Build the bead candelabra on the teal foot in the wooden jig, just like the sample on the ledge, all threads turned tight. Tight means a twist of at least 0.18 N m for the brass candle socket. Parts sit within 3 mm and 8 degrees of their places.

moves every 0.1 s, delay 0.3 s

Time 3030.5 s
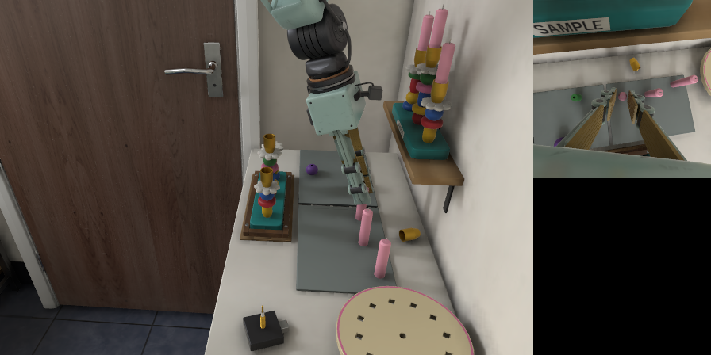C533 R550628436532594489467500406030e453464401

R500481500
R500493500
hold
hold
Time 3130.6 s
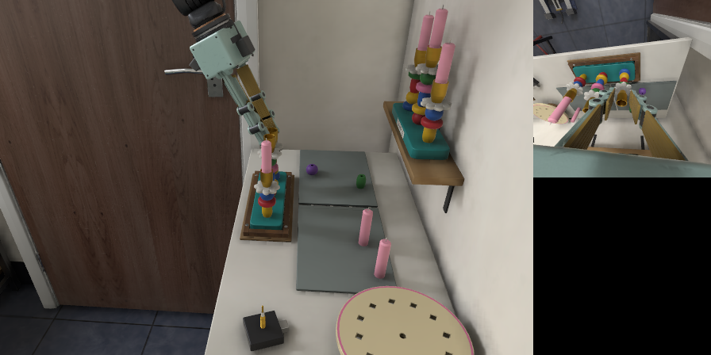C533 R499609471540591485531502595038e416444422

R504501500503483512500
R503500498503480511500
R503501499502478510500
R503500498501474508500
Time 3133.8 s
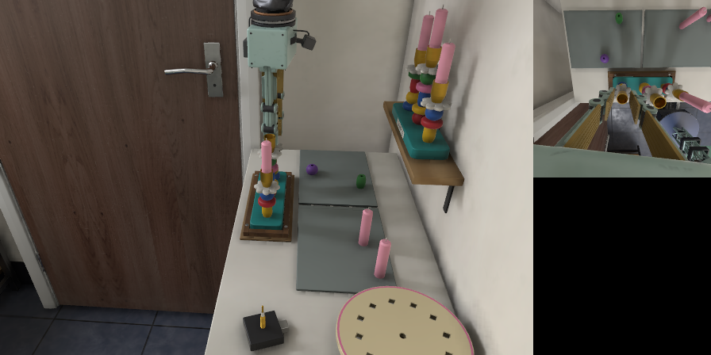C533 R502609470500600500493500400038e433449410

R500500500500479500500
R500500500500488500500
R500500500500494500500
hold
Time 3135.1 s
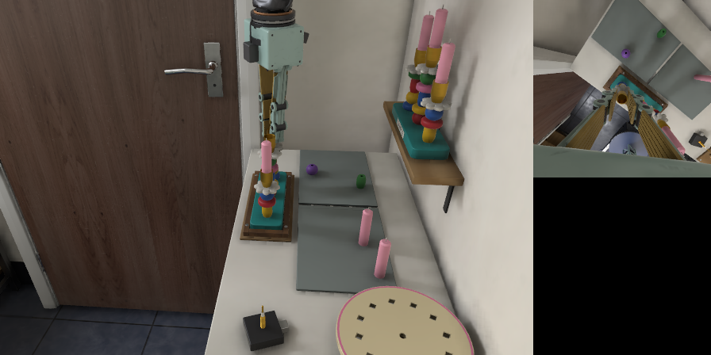C533 R502609470500600500544500410025e433449411

R500500500500518500500
R500500500500535500500
R500500500500540500500
R500500500500540500500
R500500500500540500500
R500500500500541500500
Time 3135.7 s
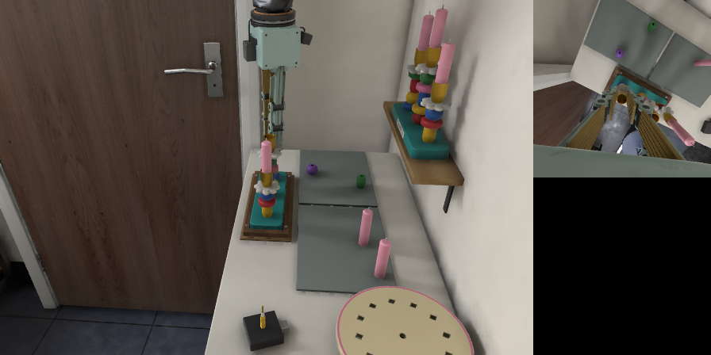C533 R502609470500600500505500400025e433449410

R500500501500541500500
R500500501500540499500
R500500501500540499500
R500500501500541500500
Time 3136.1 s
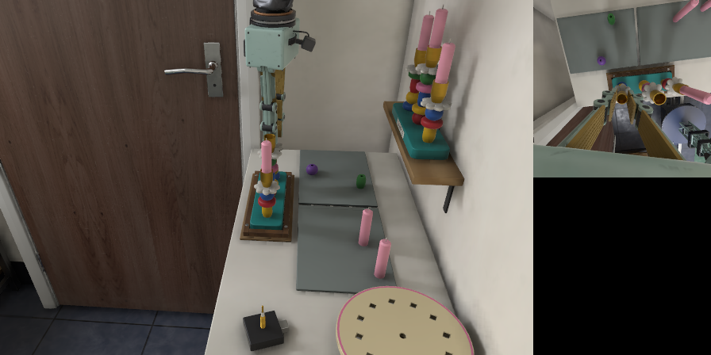C533 R502609469500600500453500412025e434449410

R500500501501541500500
R500500501501540500500
R501500502500540500500
R501500502500541500500
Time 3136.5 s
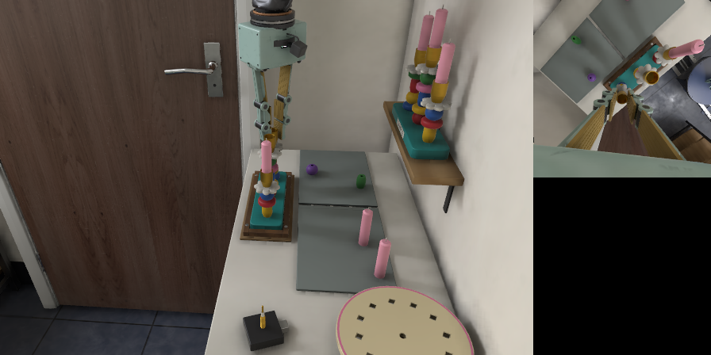C533 R502609469500600500408500462025e433449410

R501500502501541499500
R501500501501540499500
R501500502501540499500
R501500502500541499500
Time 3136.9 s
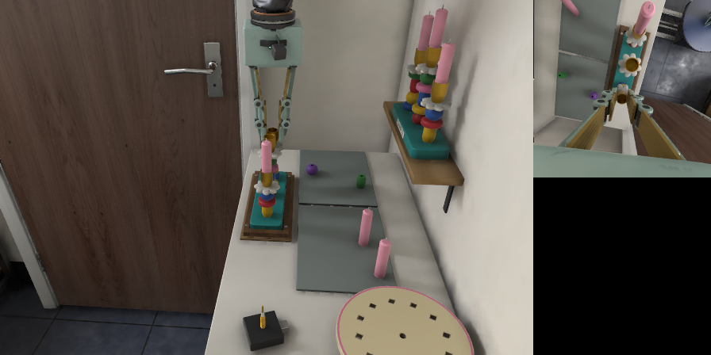C533 R502609469500600499401500514025e433449411

R502500502500541499500
R502500501500540499500
R502500501500540499500
R502500501500541499500
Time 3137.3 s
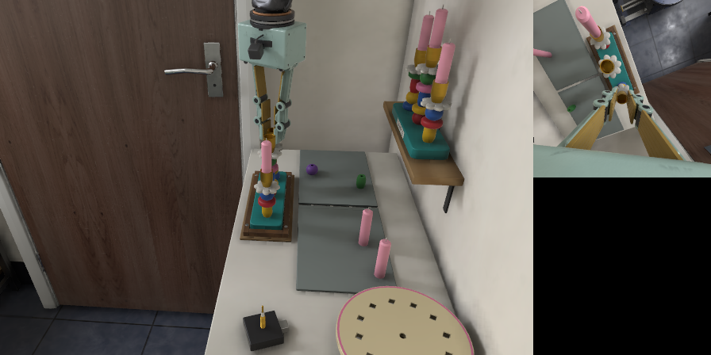C533 R502609469500600499427500568025e433449411

R502500501500541499500
R502500501500540499500
R501500501500540499500
R501500500500541499500
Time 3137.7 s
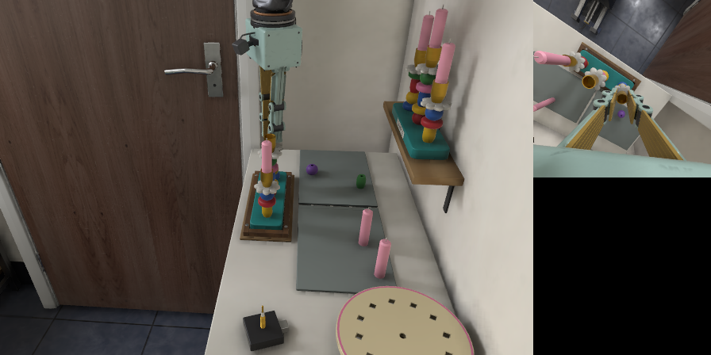C533 R502609470499600500480500598025e434449410

R501500500500541499500
R502500500500540499500
R501500500500540499500
R501500499500540499500
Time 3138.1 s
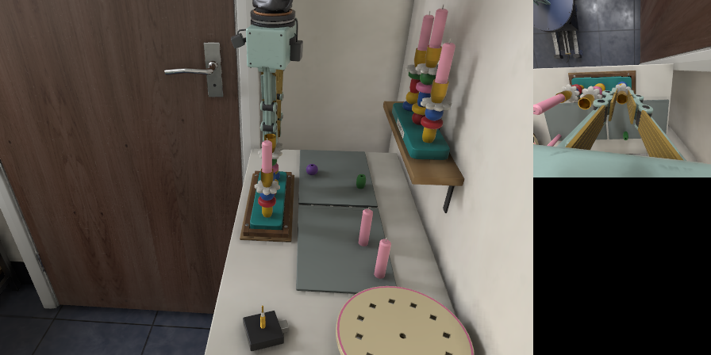C533 R502609470499600500540500592025e433449411

R501500499500541499500
R501500499500541500500
R501500499500541500500
R501500499500540499500
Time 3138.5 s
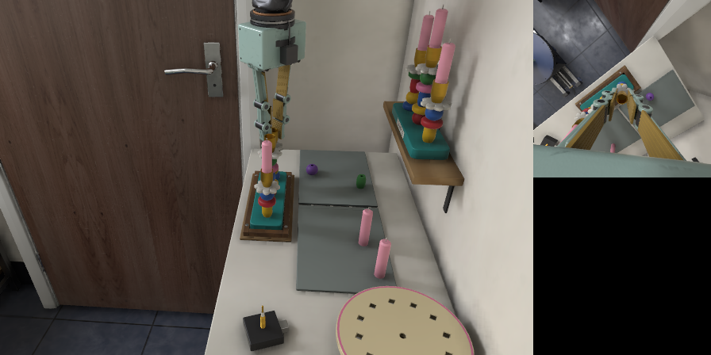C533 R502609470500600500589500546025e433449411

R501500499500540499500
R501500499500540500500
R501500499500541500500
R500500499500536499511
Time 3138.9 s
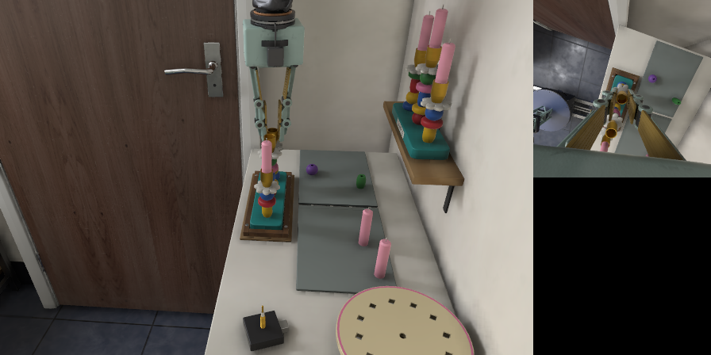C533 R502609470500600500600500495025e433449411

R500500499500521499500
R500500499500508500500
hold
hold
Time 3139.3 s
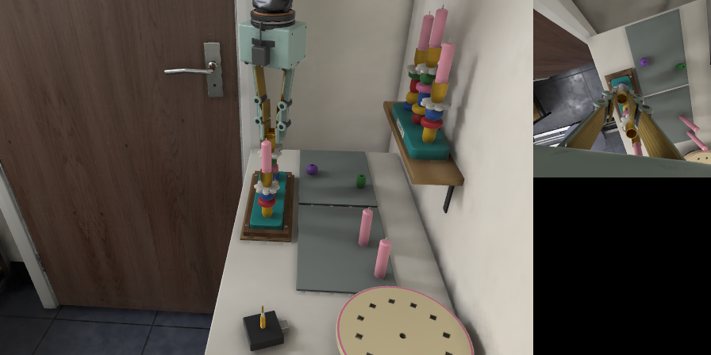C533 R502609470500600500582500443025e433449411

hold
hold
hold
hold
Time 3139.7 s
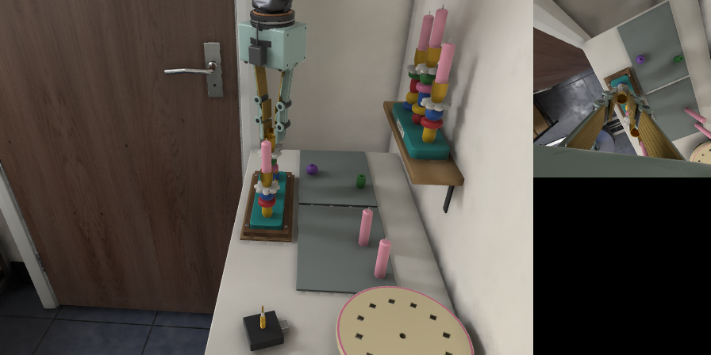C533 R502609470500600500580500440029e433449410

hold
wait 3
R500500500500483500500
R500500500500466500500
R500500500500459500500
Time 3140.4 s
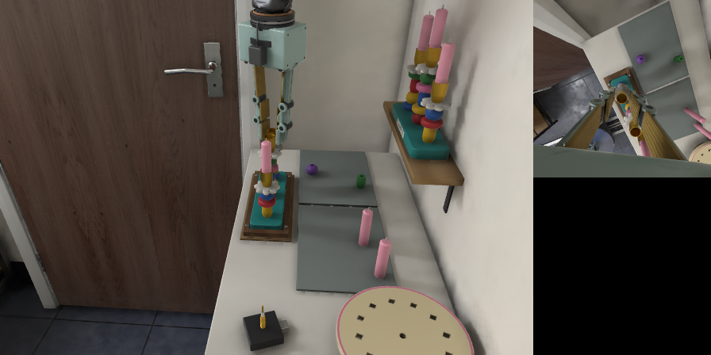C533 R502609470500600500580500441036e433449410

R500500500500459500500
R500499500500459500500
R500499500500459500500
R500500500500459500500
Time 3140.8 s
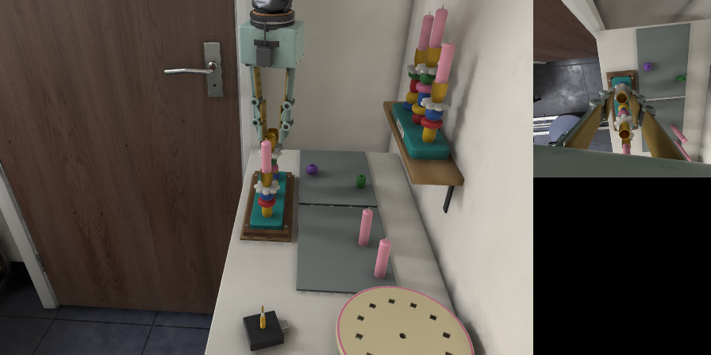C533 R502609470500600500599500485036e433449410

R500501500500459500500
R500500500500460500500
R500500500500460500500
R500500500500459500500
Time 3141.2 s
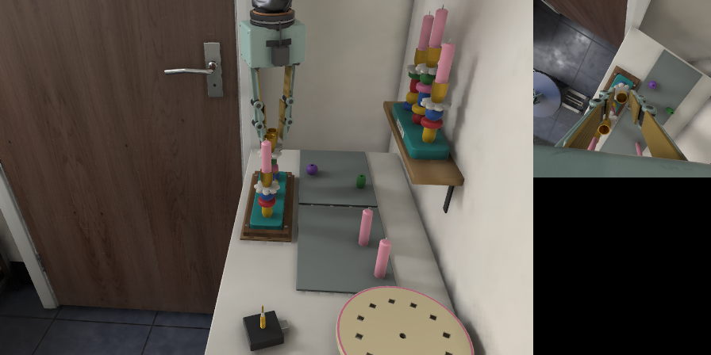C533 R502609470500600500589500545036e433449410

R500500500500459500500
R500500500500459500500
R500500500500459500500
R500500500499459500500
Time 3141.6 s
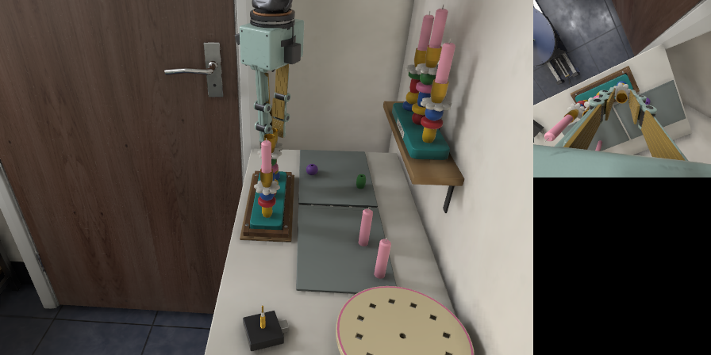C533 R502609470500600500547500588036e433449410

R500500500500460500500
R500500501500460500500
R500500500500459500500
R499500500500459500500
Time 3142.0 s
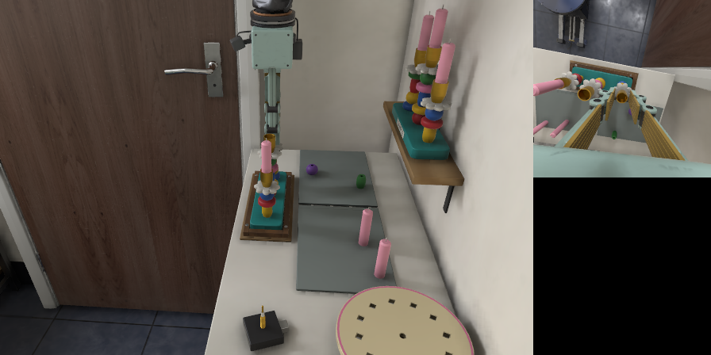C533 R502609470500600500480500598036e433449410

R500500500500459500500
R500500500500459500500
R500500500500460500500
R500500500500460500500
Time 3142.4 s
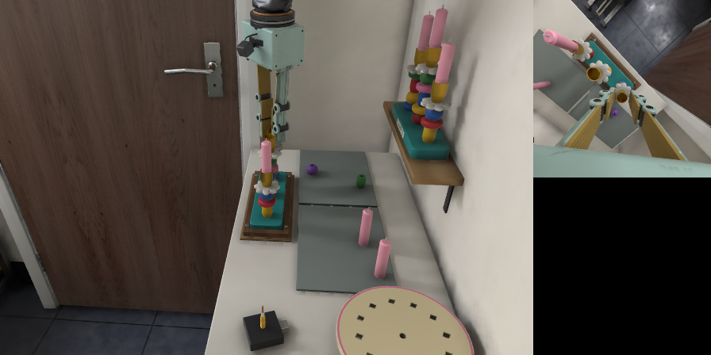C533 R502609470500600500433500574036e433449411

R500500500500459500500
R500500500500459500500
R500500500500459500500
R500500500500460500500
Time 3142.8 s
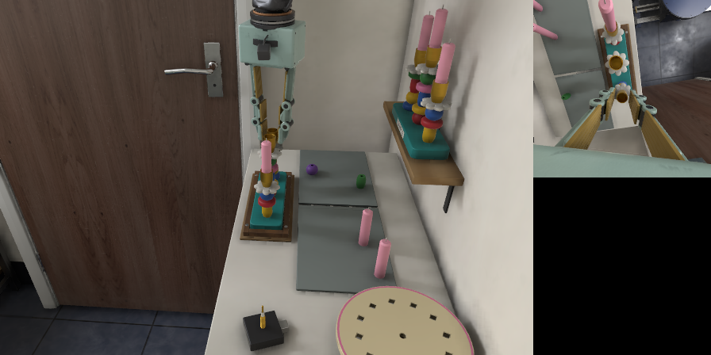C533 R502609470500600500402500522036e433449411

R500500500500460500500
R500500500500459500500
R500500500500459500500
R500500500500459500500
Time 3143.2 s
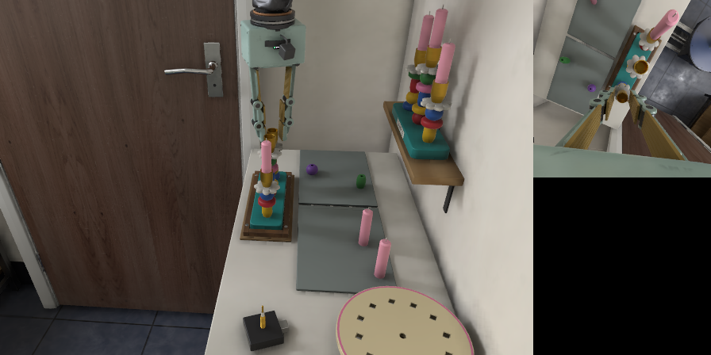C533 R502609470500600500411500455036e433449411

R500500500500459500500
R500500500500460500500
R500500500500460500500
R500500500500459500500
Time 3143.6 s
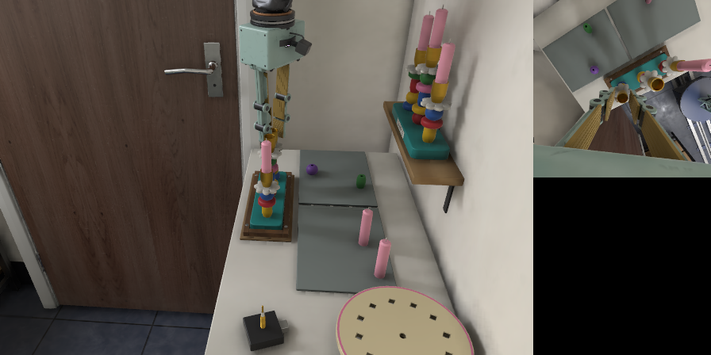C533 R502609470500600500447500415036e433449411

R500500500500459500500
R500500500500460500500
R500500500500464500464
R500500500500478500500
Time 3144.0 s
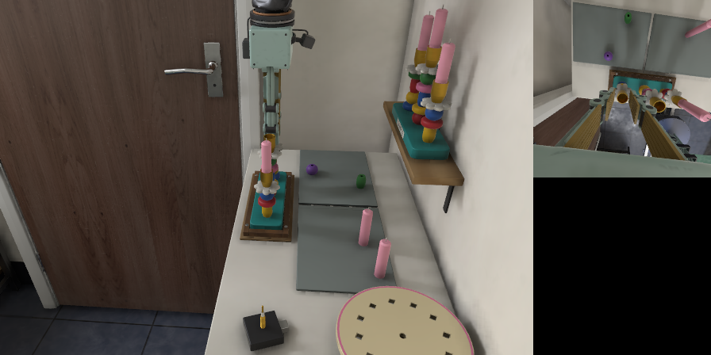C533 R502609470500600500506500400036e433449411

R500500500500497500500
R500500500500519500500
R500500500500535500500
R500500500500541500500
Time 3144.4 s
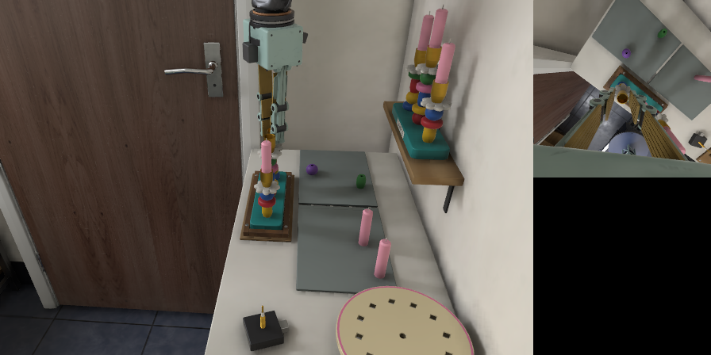C533 R502609470500600500544500410036e433449411

R500500500500541500500
R500500500501540500500
R500500500501541500500
R500500500500541500500
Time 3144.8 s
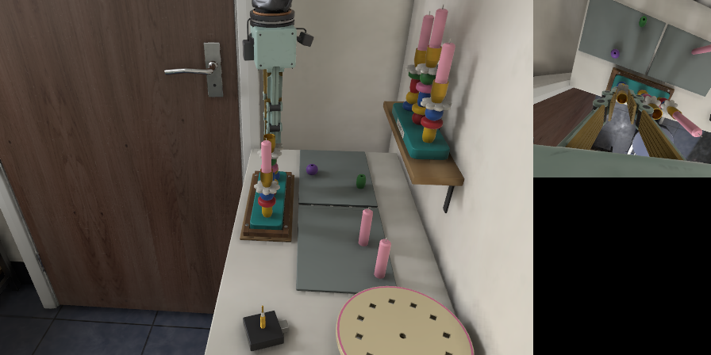C533 R502609470500600499490499401025e433449411

R500500501500540500500
R500500501500540500500
R500500501500541500500
R500500501500541500500
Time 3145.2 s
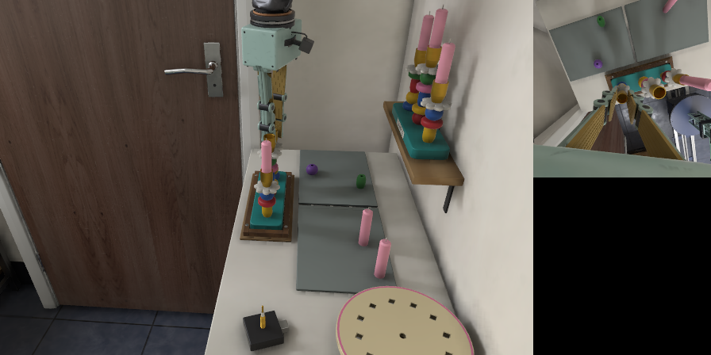C533 R502609470500600500434500424025e433449411

R500500501500541500500
R500500501500541500500
R501500501500541500500
R501500501500541500500
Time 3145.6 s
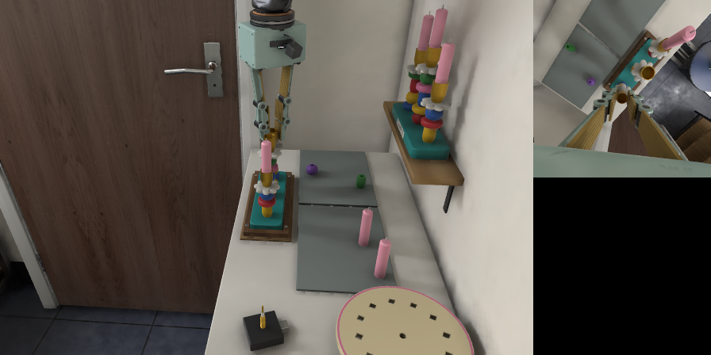C533 R502609470500600500405500469025e433449411

R501500501500540499500
R501500501500540499500
R501500501500541500500
R501500501500541499500
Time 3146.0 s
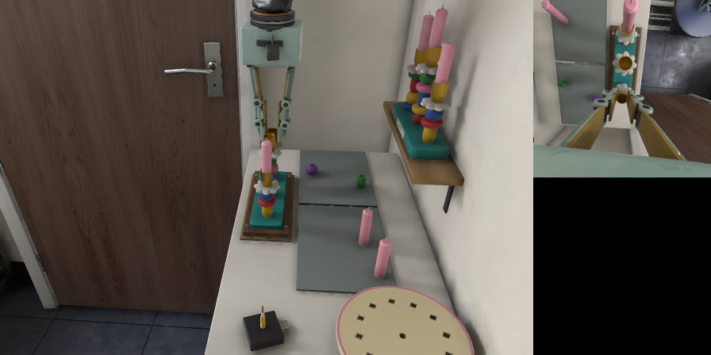C533 R502609470500600499404500530025e433449411

R501500501500541499500
R501500501500541499500
R501500501500541500500
R501500500500541499500
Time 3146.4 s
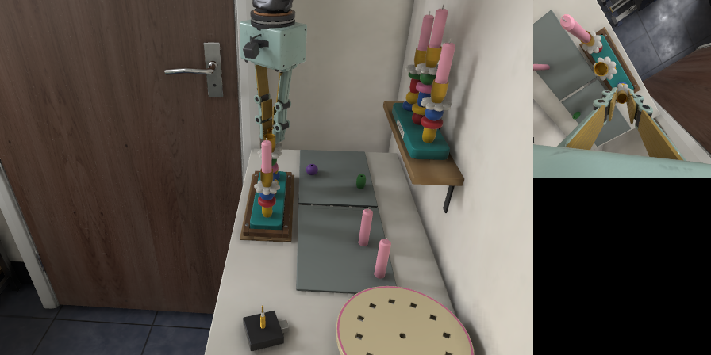C533 R502609470500600500439500579025e433449411

R501500500500541499500
R501500500500540499500
R501500500500540500500
R501500500500541500500
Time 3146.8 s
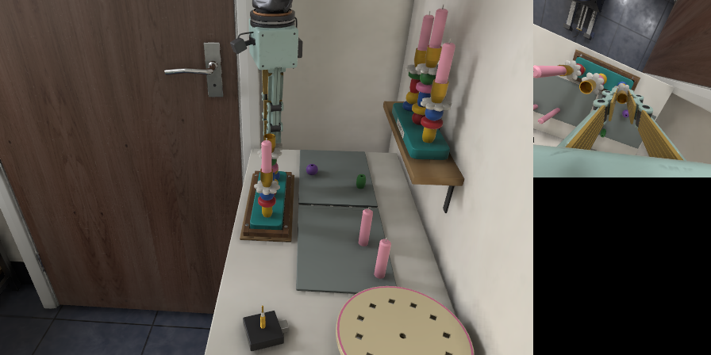C533 R502609470500600500504500600025e433449411

R501500500500541500500
R500500500500541500500
R501500500500541500500
R501500500500541500500
